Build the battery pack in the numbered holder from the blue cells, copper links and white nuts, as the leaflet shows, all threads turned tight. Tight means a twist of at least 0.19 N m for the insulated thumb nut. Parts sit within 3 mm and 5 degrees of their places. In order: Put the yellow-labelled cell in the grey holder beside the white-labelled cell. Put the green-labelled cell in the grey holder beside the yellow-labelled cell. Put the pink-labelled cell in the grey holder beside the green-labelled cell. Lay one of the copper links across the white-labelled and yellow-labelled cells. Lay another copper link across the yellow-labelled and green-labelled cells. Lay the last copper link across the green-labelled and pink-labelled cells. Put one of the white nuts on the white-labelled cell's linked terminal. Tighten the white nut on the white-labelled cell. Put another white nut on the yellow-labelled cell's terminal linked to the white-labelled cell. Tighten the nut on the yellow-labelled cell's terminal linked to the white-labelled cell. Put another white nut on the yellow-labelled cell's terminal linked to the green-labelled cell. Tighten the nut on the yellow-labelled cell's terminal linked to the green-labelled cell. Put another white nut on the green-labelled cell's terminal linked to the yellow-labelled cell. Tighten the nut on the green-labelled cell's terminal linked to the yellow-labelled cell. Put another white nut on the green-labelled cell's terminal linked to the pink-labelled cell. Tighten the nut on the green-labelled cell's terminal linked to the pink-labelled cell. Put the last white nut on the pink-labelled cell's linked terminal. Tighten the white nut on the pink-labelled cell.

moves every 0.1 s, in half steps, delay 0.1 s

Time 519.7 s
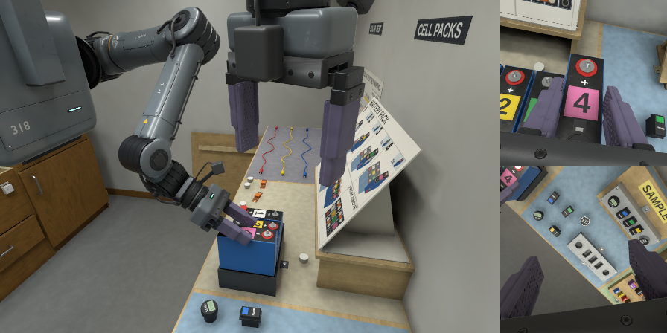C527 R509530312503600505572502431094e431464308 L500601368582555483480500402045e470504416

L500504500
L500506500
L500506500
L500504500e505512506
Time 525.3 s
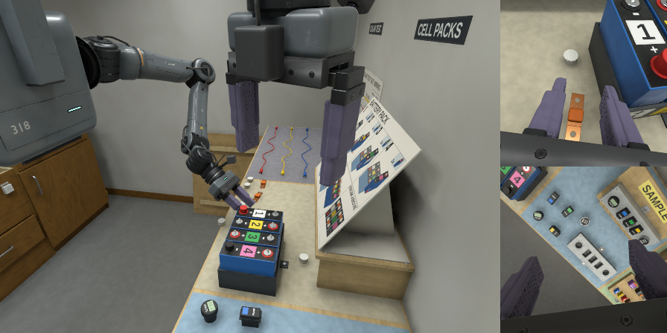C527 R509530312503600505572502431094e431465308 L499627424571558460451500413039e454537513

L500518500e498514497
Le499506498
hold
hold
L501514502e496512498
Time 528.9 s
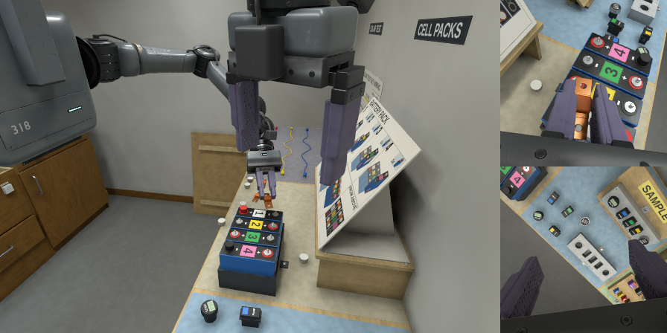C527 R509530312503600505572501431094e431465308 L512601399501559419400500498020e461525509

L513536474500536500500
L507524489500518500500
hold
hold
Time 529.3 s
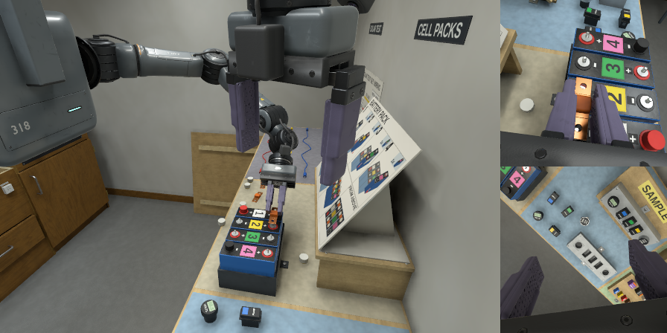C527 R509530312503600505572501431094e431465308 L515607394482558421402500522020e472527492

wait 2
L501500502
L502504503
L501506502
L500508500
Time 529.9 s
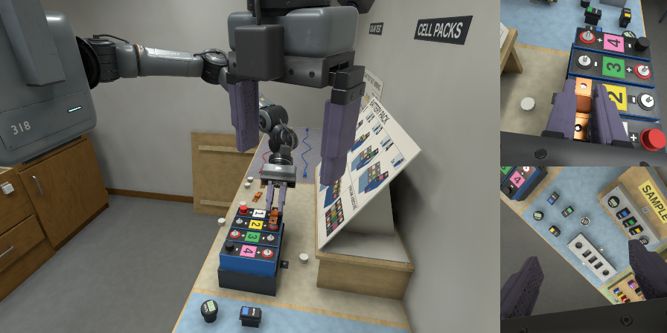C527 R509530312503600505572502431094e431465308 L515608394482558421402500522020e472528492

L500508500
L500508500
L498510501
L498508501
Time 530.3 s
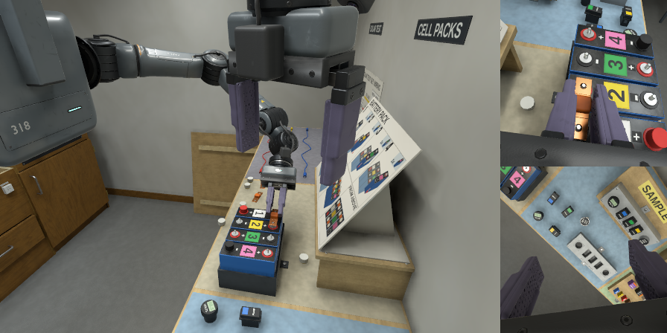C527 R509530312503600505572502431094e431465308 L515609394482558421402500522020e472529491

L501506502
L501502502
hold
hold
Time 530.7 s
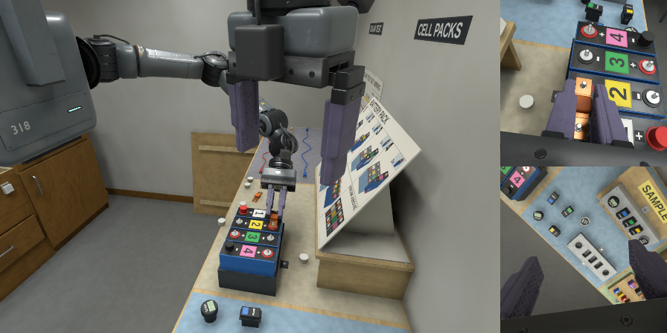C527 R509530312503600505572502431094e431465308 L515611394482558421402500522020e472529491

L501500502500500500510
L501500502500500500505
hold
hold
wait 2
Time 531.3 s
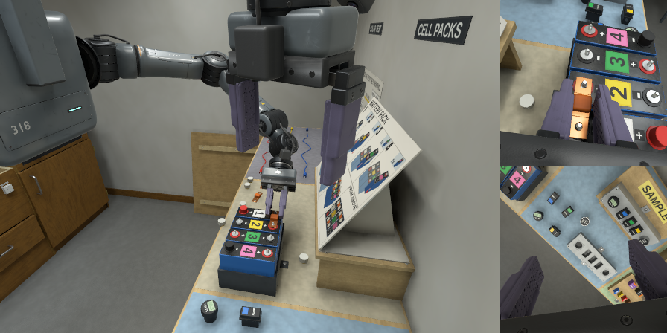C527 R509530312503600505572502431094e431465308 L515611394482558421402500522025e472529491

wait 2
L498474504502498499511
L497454512503492500500
L498464540512480503500
L494490563519466505500
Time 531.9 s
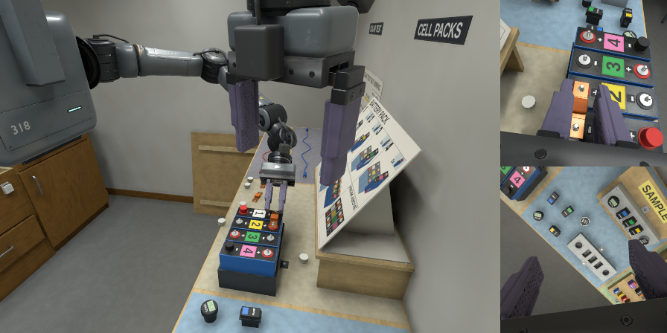C527 R509530312503600505572502431094e431465308 L515605396485559421402500519025e470526494

L493516585522454502500e453484576
L491540597522446502500e442492577
L492548602518442501500e436502574
L493548600512440498500
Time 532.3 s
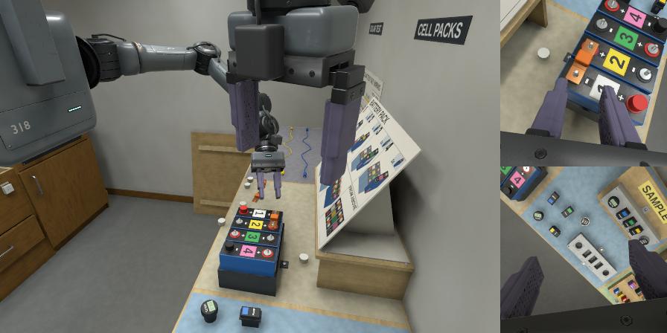C527 R509530312503600506572502431094e431465308 L513608413508571430401497486036e460522510

L493548600506440495500
L492548602502440493500
L492546602498440491500
L493546600496440488500
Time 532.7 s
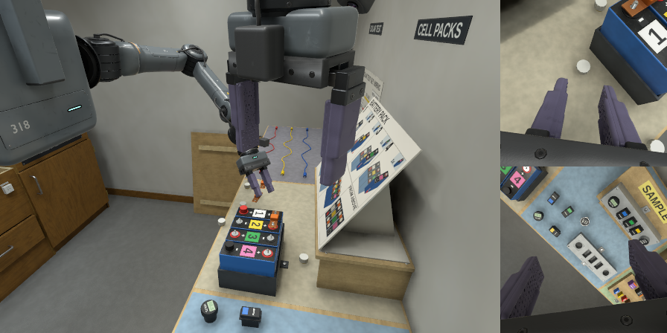C527 R509530312503600506572502431094e431465307 L511619435538574445418501443036e445526523

L493544600490442485500
L492540599483446483500
L493532580485458484500
L495522555490470488500
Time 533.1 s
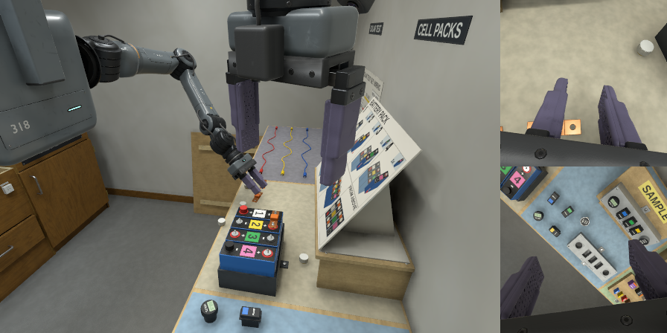C527 R509530312503600506572502431094e431465307 L509629460568564465453501412036e432531530

L500510528494484492500
hold
hold
hold
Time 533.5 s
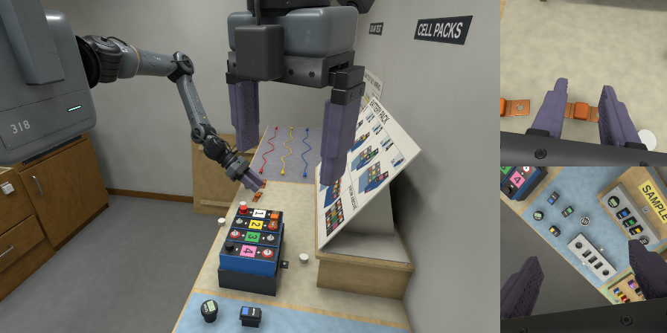C527 R509530312503600505572502431094e431464307 L508631465575559470462500407036e432533530

hold
hold
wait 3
L498514497
L496528495
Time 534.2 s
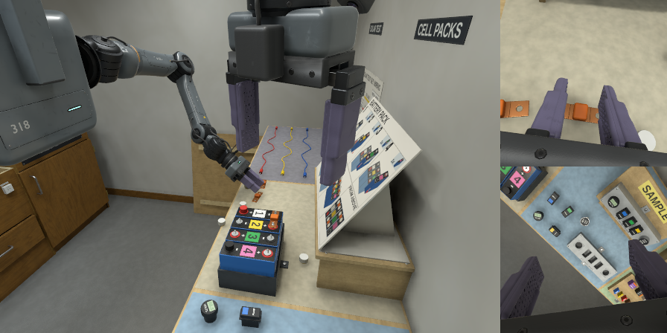C527 R509530312503600505572502431094e431464307 L509631465575559470462500407036e432533530

L496534495
L500530500
L500518500
hold
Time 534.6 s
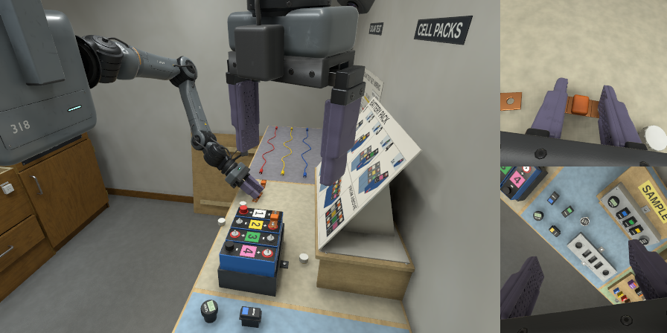C527 R509530312503600505572502431094e431464307 L508638464575559469462500407036e435536528

hold
L500500500500502500477
hold
hold
hold
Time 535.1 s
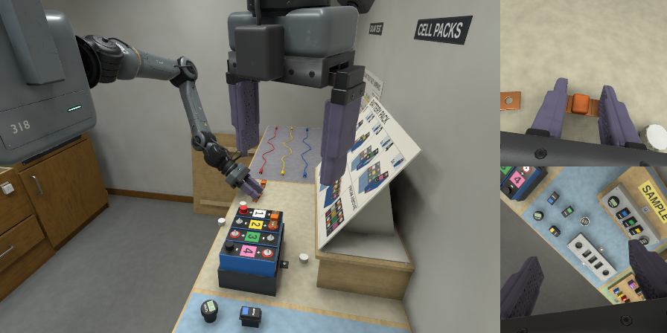C527 R509530312503600505572502431094e431464307 L508638464574559469461500408036e435537527

hold
hold
hold
hold
L500474500500498500494
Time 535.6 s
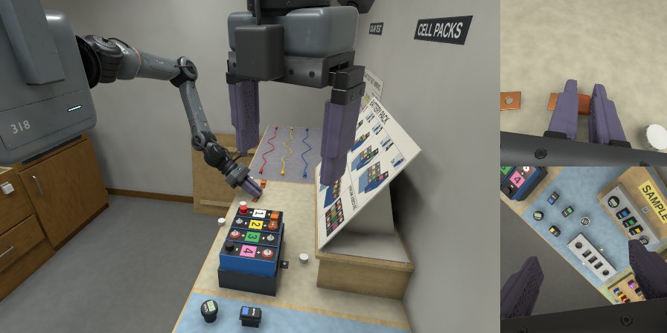C527 R509530312503600505572502431094e431464307 L508638464574559469461500408017e435537527

L499446496
L497424484
L494414467500498500500
L490416449500496500500
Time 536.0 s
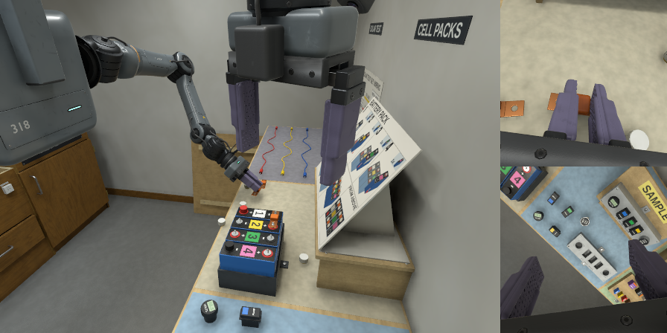C527 R509530312503600506572502431094e431464307 L508628462575559470462500407017e431532531

L487426436500496500500
L484436423500496500500
L482448414500494500500
L483460408500494500500
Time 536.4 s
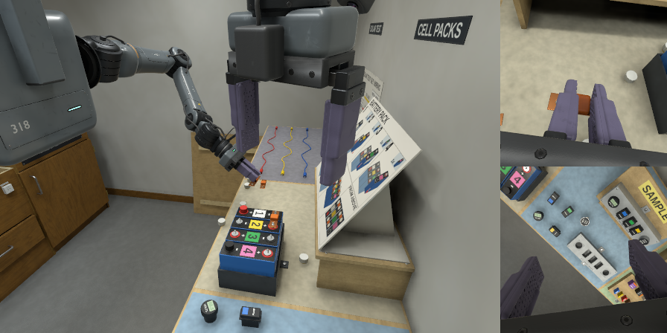C527 R509530312503600505572502431094e431465307 L505611449575560472465500406017e430529532

L481470405500494500500e567526456
L479476404500492500500e577530443
L481478403500492500500e577530436
L481482403500494500500
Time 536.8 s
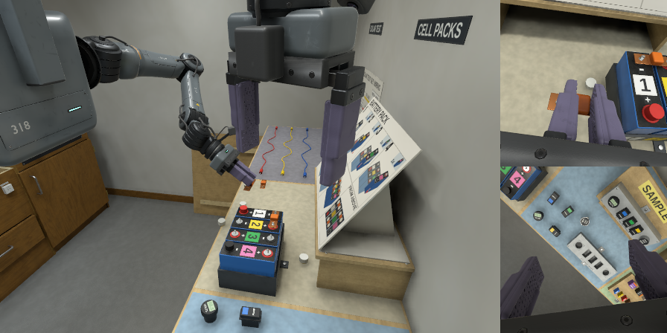C527 R509530312503600505572502431094e431465308 L501604429577560476470500405017e444534523

L481484403499494498500
L478490402500492500500
L478496402500492500500
L479508407500492500500
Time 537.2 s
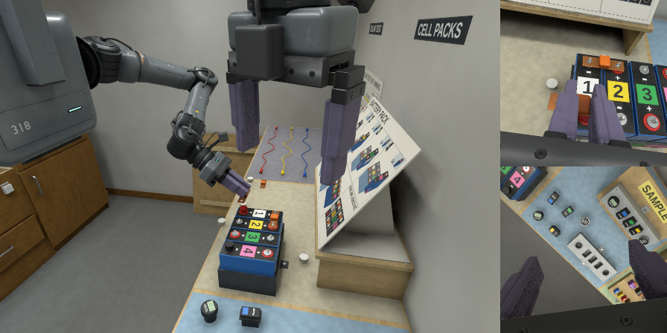C527 R509530312503600505572502431094e431465308 L497600407578559480475500403017e457547506

L487514416
L488528443500496500500
L494534474
L499522493
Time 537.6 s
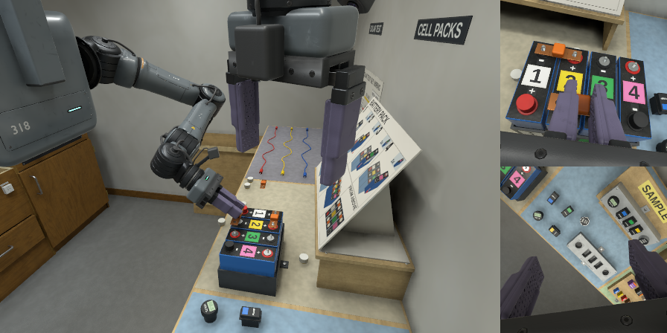C527 R509530312503600505572502431094e431465308 L493605389579559484480500402017e466555484

L499508498
hold
hold
hold
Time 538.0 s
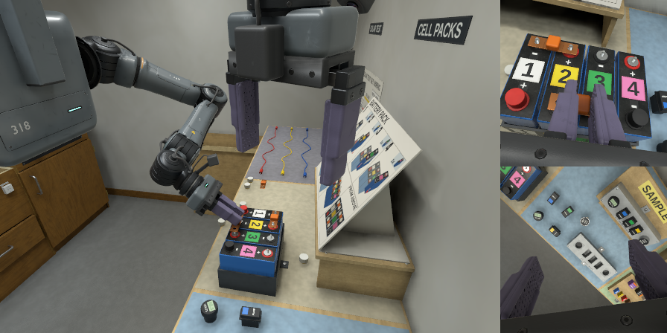C527 R509530312503600505572502431094e431465308 L493607388579559484480500402017e466555484

hold
L500502500
L500504500498500501500
L500504500
L501508502
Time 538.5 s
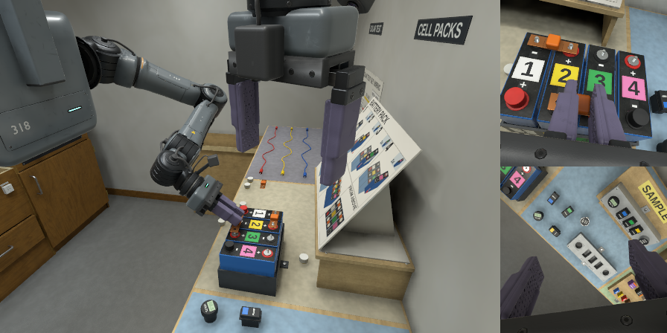C527 R509530312503600505572502431094e431465308 L493608388579559484480500402017e466555484

L500508500
L500508500
L500510500
L500510500
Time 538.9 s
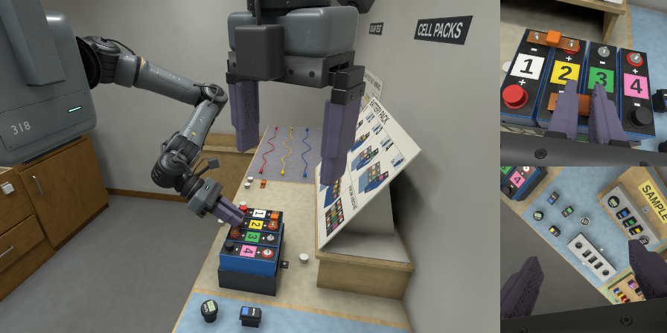C527 R509530312503600505572502431094e431465308 L493609388579559484480499402017e467554484

L500506500
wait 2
L500502500500500500510
L500500500500500500505
hold
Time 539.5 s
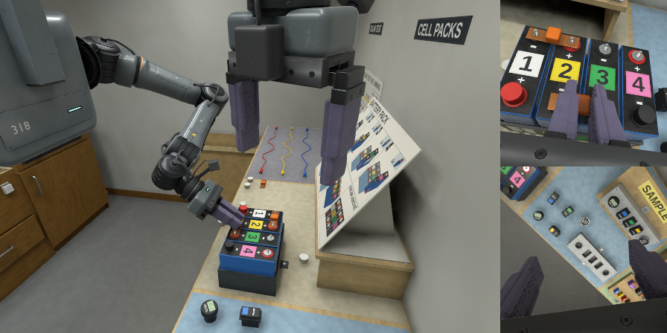C527 R509530312503600505572502431094e431465308 L493611388579559484480500402017e467553483

hold
L500502500
hold
hold
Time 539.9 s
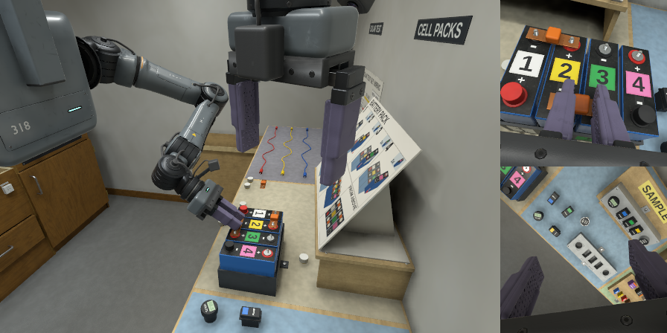C527 R509530312503600505572502431094e431465308 L493611388579559484480500402022e467553483

hold
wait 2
L500472503
L501444507500500500514
L507440528
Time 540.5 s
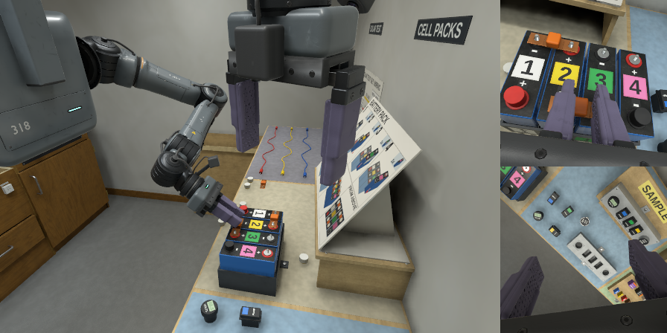C527 R509530312503600505572502431094e431465308 L493606389579559484480500402022e466554484

L513450551
L518478577
L521510591500498497500
L522524588
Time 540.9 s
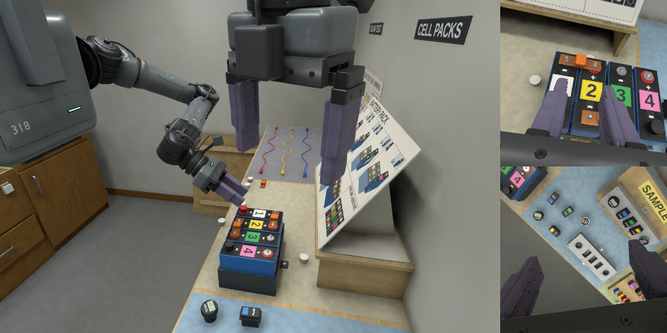C527 R509530312503600506572502431094e431465308 L496599402579560484480500402036e458556498

L521526578
L516532577e508408527
Re497494502 L519534585e489438532
L518536593500498500500e463478547
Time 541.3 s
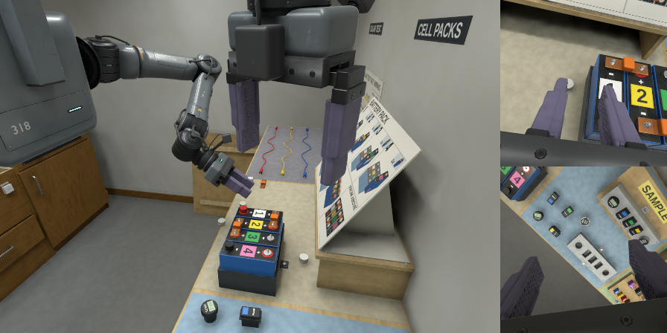C527 R509530312503600505572502431094e431465308 L500605419580558484481500402036e461533507

L521536596e436504564
L520538599e423518570
L523536602500498497500e416516565
L524536601e426506552
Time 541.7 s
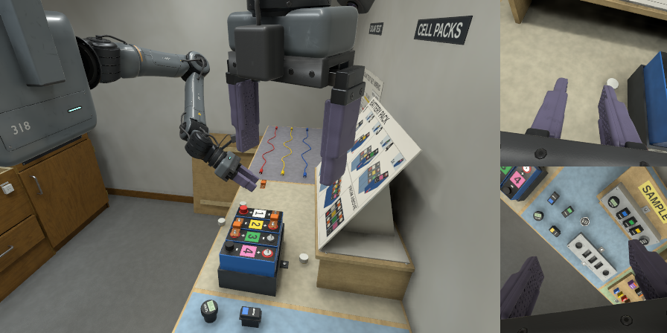C527 R509530312503600506572502431094e431464308 L505614444580558485482500402036e443533523

L523538599e436496541
L524538601
L522538601500498500500
L523536599499498498500
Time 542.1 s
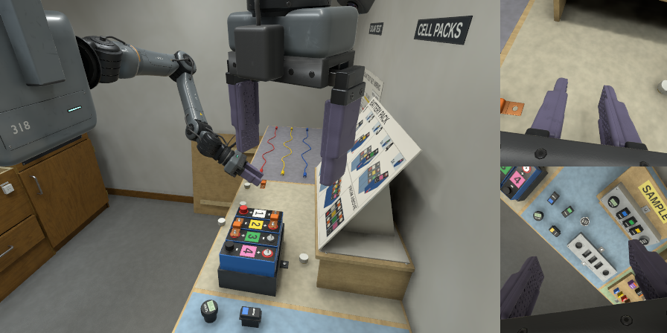C527 R509530312503600505572502431094e431464308 L510622463581557486483500402036e434532529

L522538598
L519536595
L516528574502498499500
L510518551
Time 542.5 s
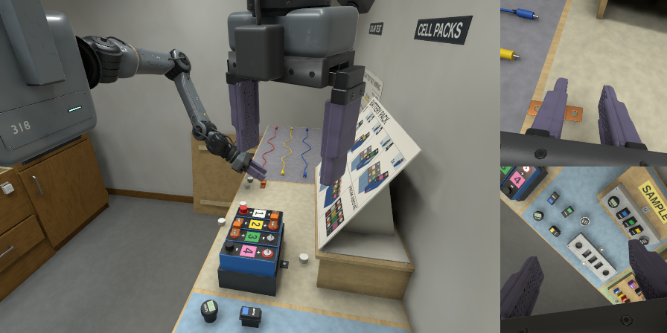C527 R509530312503600506572502431094e431464308 L514629484581557486483500401036e428530532

L506508523
L502502509
hold
hold
L500514497
